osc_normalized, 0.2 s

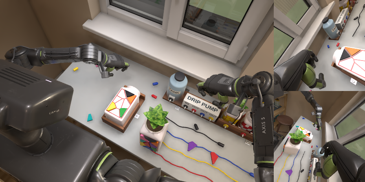R 423 -338 365, 0 1 -100, 33 94 1, 17, tips 17 24 107, 17 70 108, 6 44 74, -10 40 66, -21 39 59. L 492 87 163, 3 5 -100, -82 57 0, 27, tips 16 -18 107, 16 -76 108, 6 -43 74, -10 -41 65, -21 -40 58. Base. Camera -13 -287 1032, 45 24 -86, 46 -89 0

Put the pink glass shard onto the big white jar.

[0.000, 0.000, 0.000, 0.000, 0.000, 0.000, 0.63, 0.000, 0.000, 0.000, 0.000, 0.000, 0.000, 0.000, 0.000, 0.000, 0.000, 0.000, 0.000, 0.000, 0.000, 0.000, 0.175, 0.284, -0.012, 0.043, -0.040, -0.130, 0.43, 0.000, 0.000, 0.000, 0.000, 0.000, 0.000, 0.000, 0.000, 0.000, 0.000, 0.000, 0.000, -0.003, 0.007, 0.005, 0.000, 0.000, 0.000]
